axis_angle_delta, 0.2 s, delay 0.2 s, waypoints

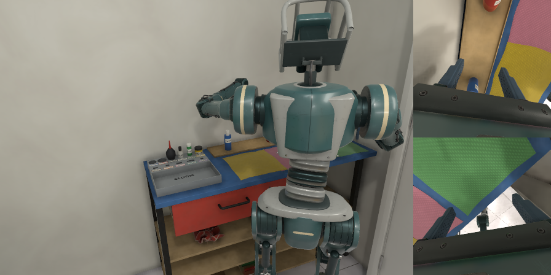R 530 -221 103, 0 0 -100, 0 -100 0, 110. L 566 283 169, 8 -13 -99, -83 -55 0, 68. Base. Camera -948 68 685, 89 27 -37, 27 -96 -6

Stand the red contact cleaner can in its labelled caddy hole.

right position: 0.0 0.0 0.0
left position: 5.4 -7.4 -0.4; rotation: -0.76 -0.65 0.00 2.1
base: 0.0 0.0 0.0
